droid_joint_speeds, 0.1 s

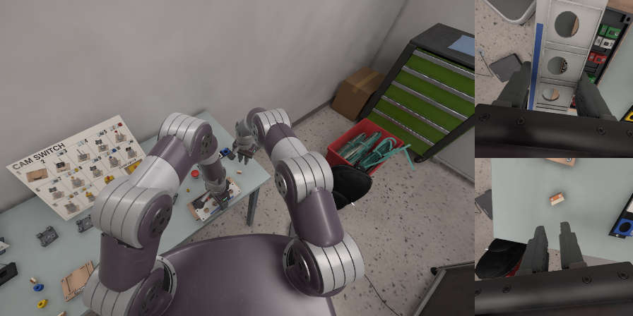R joints -10 62 23 58 0 37 45, 550 -106 90, 1 0 -100, 57 82 0, 20. L joints -29 40 38 93 -1 9 -27, 360 25 89, 0 0 -100, 83 55 0, 58. Torso joints 893. Base. Camera 15 -10 898, 56 -7 -82, -12 -99 0

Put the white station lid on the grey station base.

[0.00, 0.00, 0.00, 0.00, 0.00, 0.00, 0.00, 0.79, -0.05, 0.04, 0.00, -0.05, 0.04, 0.00, -0.06, 0.49, 0.000, 0.000, 0.000, 0.00]
